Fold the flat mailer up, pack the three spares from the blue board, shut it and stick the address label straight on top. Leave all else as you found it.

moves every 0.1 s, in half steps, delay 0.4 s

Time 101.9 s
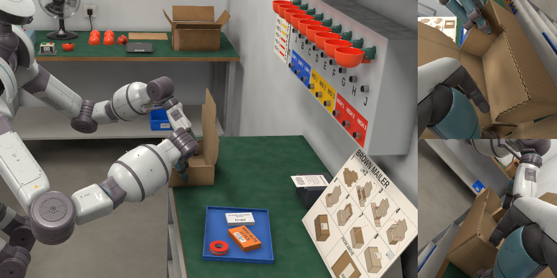C524 R491728675521594527481476595018t521532653i523585655m508554593e409705561 L497727730545587519460500592020t521470653i522414654m509446592e381729797

R505448521482502498500 L480458516501500497500
R510450537482504502500 L466466535499502496500
R514466560477508506500 L451488557500504493500
R519490579471510507500 L444508574499504488500
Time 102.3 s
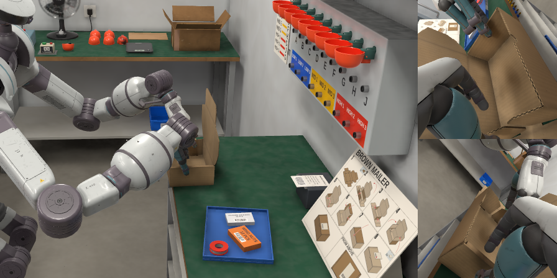C524 R491720675523596516481488597018t521532653i523585655m508554593e414700562 L495719729545587519460500592029t521476653i522407655m509446593e383727798

R519512579472510505500 L440526579499504488500e390514562
R516528566476508504500 L438530576499504488500e383512559
R509552535487506502500 L435534568501504487500e377506557
R502572511496502501500 L432538563501504487500e371500556
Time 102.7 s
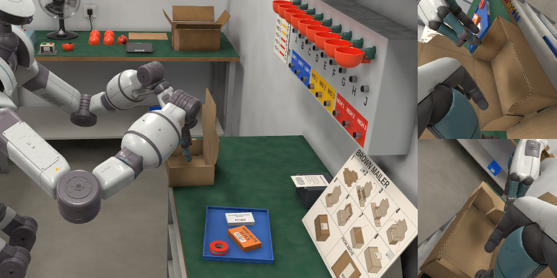C524 R494712685521598498486505599018t521532653i523585655m508554593e429692576 L486714740551584519462502593030t521477653i522407654m509446593e373726808

R501570497 L430540561501506487500e368492551
R499556498 L431544559501506487500
R500530500 L434544556501504487500
L439542549502504489500
